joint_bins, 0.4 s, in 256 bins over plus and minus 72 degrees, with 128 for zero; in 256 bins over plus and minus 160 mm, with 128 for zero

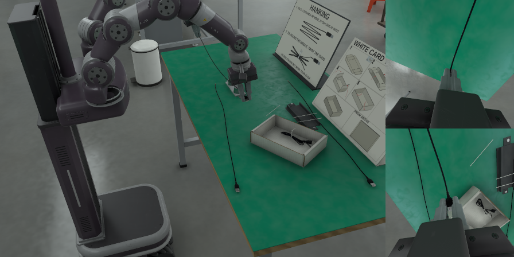R joints 6 34 23 74 1 41 -91, 560 -242 130, 14 -1 -99, 98 -11 14, 14. L joints 27 43 16 66 0 39 -112, 564 445 133, 24 12 -96, -97 -8 -25, 2. Torso joints 691. Base. Camera 110 -1386 838, 17 81 -56, 97 -25 -7

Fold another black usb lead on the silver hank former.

128 128 128 128 128 128 128 0 128 128 128 128 128 128 128 0 128 128 128 128
